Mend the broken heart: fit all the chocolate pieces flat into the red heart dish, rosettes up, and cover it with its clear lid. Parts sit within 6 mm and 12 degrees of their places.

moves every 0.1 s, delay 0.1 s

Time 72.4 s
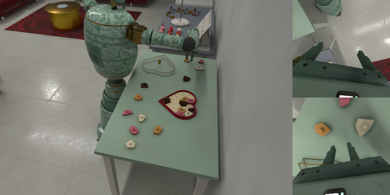C542 R582727621500600499569499428037e562659553 L438658711500600500430500571110e366611711

R503504536
R502505522
R501504509
R500501502
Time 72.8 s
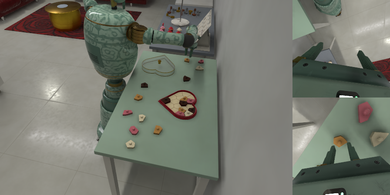C542 R583729638500600500569500427037e563661569 L438658711500600500430500571110e366611711

hold
hold
R499508499
R498516499
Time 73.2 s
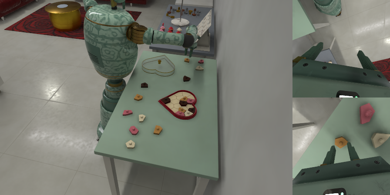C542 R583730638501600500569500427037e563662570 L438658711500600500430500571110e366611711

R498519499
R499516500
R500510499
hold
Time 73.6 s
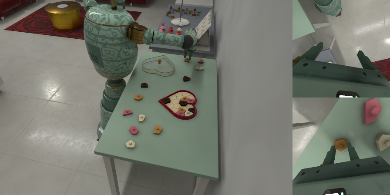C542 R582737638500600500569500427037e562665570 L438658711500600500430500571110e366611711

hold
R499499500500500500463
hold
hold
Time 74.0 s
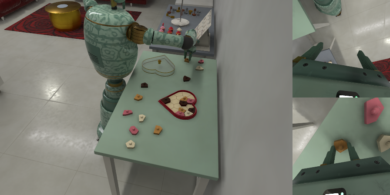C542 R582738638500600500569500427036e562666570 L438658711500600500430500571110e366611711

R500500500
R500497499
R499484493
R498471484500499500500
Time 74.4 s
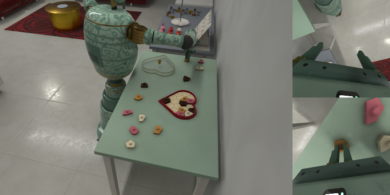C542 R582738638500600500569500427013e562665570 L438658711500600500430500571110e366611711

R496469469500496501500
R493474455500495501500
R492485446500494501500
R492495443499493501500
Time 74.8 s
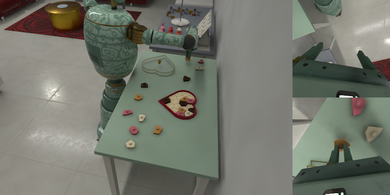C542 R581726626501600501572500430015e562659556 L438658711500600500430500571110e366611711

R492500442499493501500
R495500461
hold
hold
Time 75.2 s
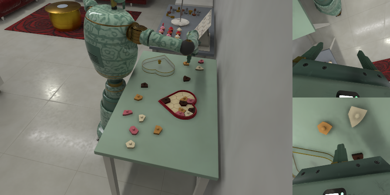C542 R578725604501600501578500437000e557656536 L438658710500600500430500571110e366611711

R500500502500500500538
R500500505
R500502510
R500504521
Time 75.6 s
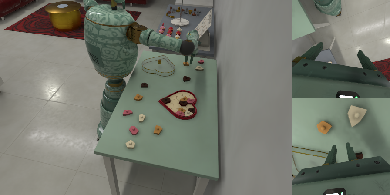C542 R579725605501600501578500437038e557656536 L438658711500600500430500571110e366611711

R500506531
R500507536499500500500
R500507535
R500507526500500500500
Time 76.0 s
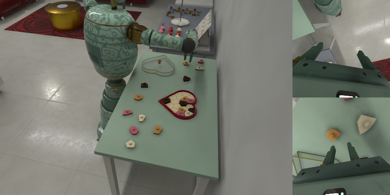C542 R578727617500600500578500437038e561659548 L438658711500600500430500571110e366611711

R500506515
R500503506
hold
R500500500
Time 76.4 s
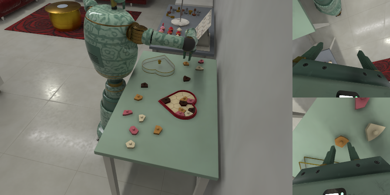C542 R578730625500600500578500437038e562660556 L438658711500600500430500571110e366611711

hold
R499501500
R499507499
R500515499
R500518500
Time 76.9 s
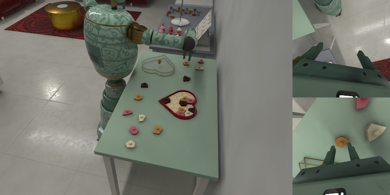C542 R578731625500600500578500437038e562661556 L438658711500600500430500571110e366611711

R500517500
R500510500
R499503499500500500462
hold
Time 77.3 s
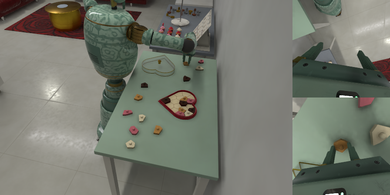C542 R578738625500600500577500437038e562664557 L438658711500600500430500571110e366611711

R500499500
hold
R500497499
R499484492
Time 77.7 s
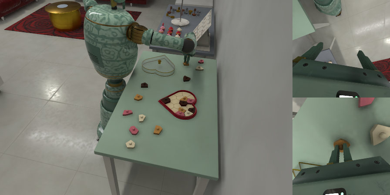C542 R578738625500600500577500437013e562664557 L438658711500600500430500571110e366611711

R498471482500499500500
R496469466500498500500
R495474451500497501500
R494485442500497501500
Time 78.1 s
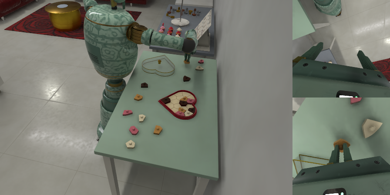C542 R578729617501600500578499438013e561659548 L438658711500600500430500571110e366611711

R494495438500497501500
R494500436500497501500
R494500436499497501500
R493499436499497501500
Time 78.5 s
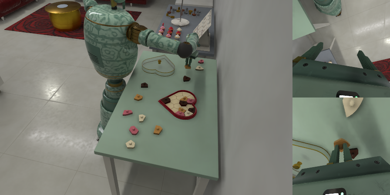C542 R576725595501600501581500441013e551655524 L438658711500600500430500571110e366611711

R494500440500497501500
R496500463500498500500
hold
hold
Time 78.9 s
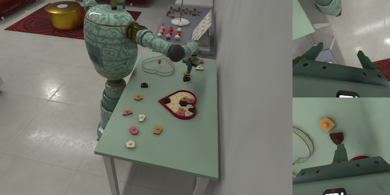C542 R574725568500600501584500445000e537650509 L438658710500600500430500571110e366611711

R500500501500500500500
R500500499500500500538
R500500503
R501501509
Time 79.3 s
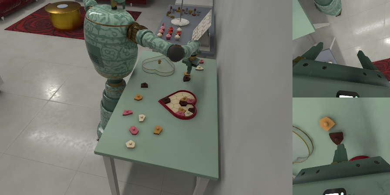C542 R574725568500600501584500445005e537650509 L438658711500600500430500571110e366611711

R502504519
R503506529
R504506534
R504506534
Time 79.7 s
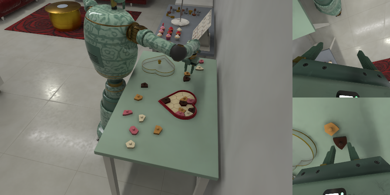C542 R575726576500600500584500445038e543652514 L438658711500600500430500571110e366611711

R503507527500500500500
R502507517
R501504508
hold
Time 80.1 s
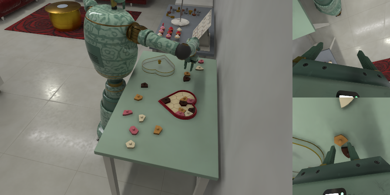C542 R576730588500600500584500445038e550655523 L438658711500600500430500571110e366611711

hold
R499508500
R500516501
R500518500
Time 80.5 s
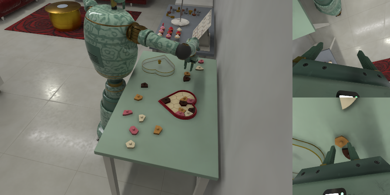C542 R576730589500600500584500445038e550656524 L438658711500600500430500571110e366611711

R500516500
R499510500
hold
hold
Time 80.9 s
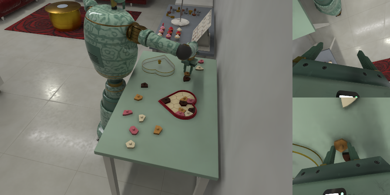C542 R576738589500600500584501445038e551657525 L438658711500600500430500571110e366611711

hold
R500500499499500500462
hold
R500499500
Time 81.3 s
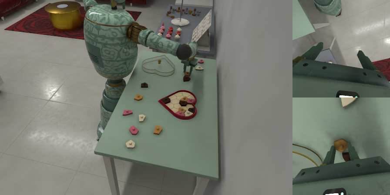C542 R576738589500600500584500445038e551657525 L438658711500600500430500571110e366611711

hold
hold
R500500500
hold
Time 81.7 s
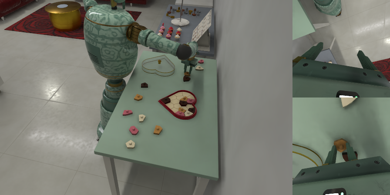C542 R576738589500600499584500445016e551657526 L438658711500600500430500571110e366611711

hold
R499492496
R499477490501499500500
R498468477501498500500
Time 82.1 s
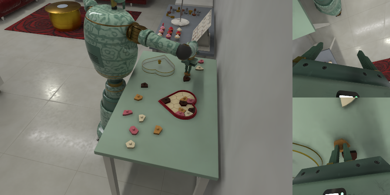C542 R576735588500600500584500446013e551657525 L438658711500600500430500571110e366611711

R495470462500496500500
R494480451500496500500
R495491446500495501500
R494498443500495501500e464489470
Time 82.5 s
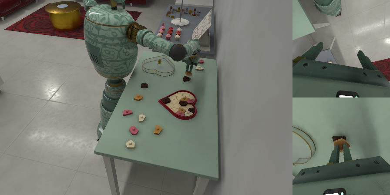C542 R575725570500600501587500450013e541651512 L438658711500600500430500571110e366611711

R494500442500495500500e461491472
R494500443500495500500
R494499443499495500500
R494499443499495500500
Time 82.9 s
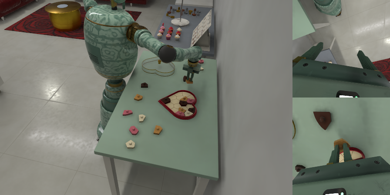C542 R573725546500600500591500458013e525646500 L438658711500600500430500571110e366611710

R494500443500495500500e469491487
R494500442500495500500e471494489
R494500443500495500500e475494492
R494500445499495500500e478495494
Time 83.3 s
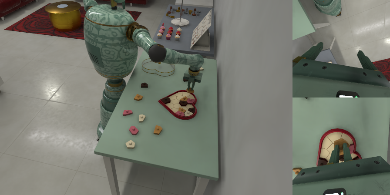C542 R571725521500600500594500465013e511641494 L438658711500600500430500571110e366611711

R495499447499495500500
R495503456500496500500
R497512470
R499513484499499500500
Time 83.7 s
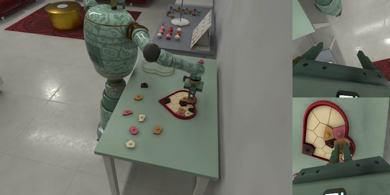C542 R569726500500600501596500471013e504640492 L438658711500600500430500571110e366611711

R500507495499499500500
hold
hold
R499499500
